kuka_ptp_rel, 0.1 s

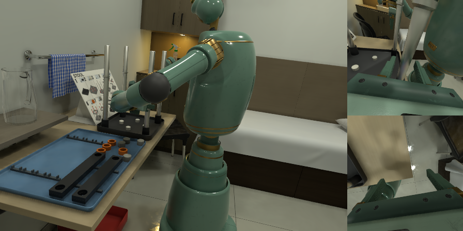R joints 7 45 1 131 159 164 137, 330 -347 899, 0 0 -100, 0 -100 0, 110. L joints 56 63 -83 111 -49 62 -121, 322 123 934, -28 -93 -26, -96 29 0, 49. Torso joints 328. Base. Camera 24 1171 1231, 15 -94 -29, -98 -19 11

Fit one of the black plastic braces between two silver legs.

R: PTP_REL {A1 0.05, A2 0.02, A3 -0.06, A4 0.00, A5 -0.01, A6 0.03, A7 0.03}
L: PTP_REL {A1 -0.02, A2 0.38, A3 0.17, A4 -0.37, A5 0.05, A6 0.85, A7 -0.64}
